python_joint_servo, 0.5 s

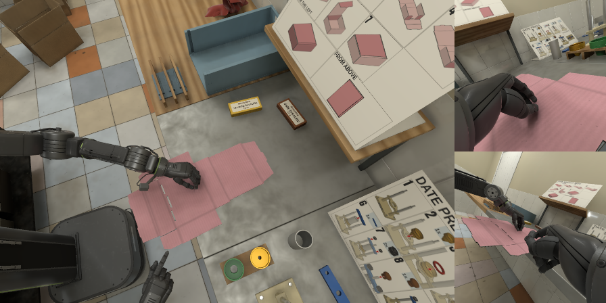R joints 11 46 -10 96 102 -50 -42, 515 -231 867, 17 56 -81, 69 52 50, 0, tips 33 68 76, 18 92 103, 4 24 71, -7 20 74, -16 27 82. L joints 40 9 -41 71 24 -37 34, 668 -15 837, 27 -44 -86, -93 13 -36, 2, tips 13 -33 104, 18 -48 105, 4 -47 105, -10 -47 101, -23 -50 92. Torso joints 688. Base. Camera 724 -269 1641, 11 39 -92, 95 -31 -2
right.servo_j([0.184, 0.794, -0.177, 1.682, 1.787, -0.873, -0.731])
right.gripper.move(0.000)
right.move_thumb(0.033, 0.068, 0.076)
right.move_index(0.018, 0.092, 0.103)
right.move_middle(0.004, 0.024, 0.071)
right.move_ring(-0.007, 0.020, 0.074)
right.move_little(-0.016, 0.027, 0.082)
left.servo_j([0.705, 0.156, -0.708, 1.242, 0.413, -0.643, 0.587])
left.gripper.move(0.002)
left.move_thumb(0.013, -0.033, 0.104)
left.move_index(0.018, -0.048, 0.105)
left.move_middle(0.004, -0.047, 0.105)
left.move_ring(-0.010, -0.047, 0.101)
left.move_little(-0.023, -0.050, 0.092)
torso.move(0.688)
base.move(0.000, 0.000, 0.000)

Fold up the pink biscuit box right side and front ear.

right.servo_j([0.452, 0.546, -0.281, 1.086, 1.829, -1.068, -1.169])
right.move_thumb(0.026, 0.068, 0.078)
right.move_middle(0.004, 0.027, 0.062)
right.move_ring(-0.007, 0.021, 0.064)
right.move_little(-0.011, 0.025, 0.076)
left.servo_j([0.704, 0.148, -0.714, 1.204, 0.422, -0.620, 0.577])
left.gripper.move(0.010)
left.move_thumb(0.011, -0.025, 0.106)
left.move_index(0.017, -0.048, 0.105)
left.move_middle(0.004, -0.048, 0.105)
left.move_ring(-0.010, -0.048, 0.102)
left.move_little(-0.023, -0.049, 0.092)
